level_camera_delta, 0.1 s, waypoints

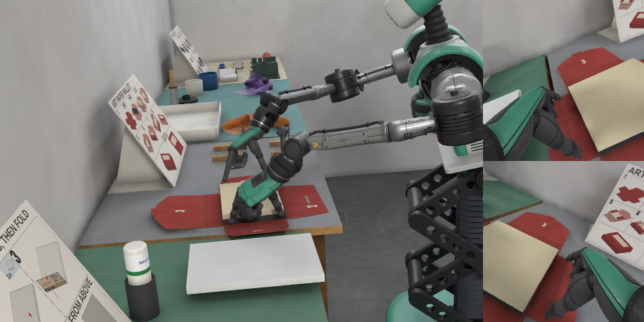R -38 585 1638, 3 94 -33, -99 -1 -12, 72, tips 15 -12 123, 15 106 124, 6 44 75, -10 40 66, -21 39 59. L -15 586 1354, 1 95 31, 100 -3 8, 72, tips 16 12 123, 15 -106 124, 6 -44 75, -10 -40 66, -21 -39 60. Base. Camera 618, -3 31 95, 100 8 0

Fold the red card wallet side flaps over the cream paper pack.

R499495556506495490501t500500500i500500500m500499501r500500500l500500501 L506492446490506483499t501500500i501500500m500501501r500500500l500500500 B500500500
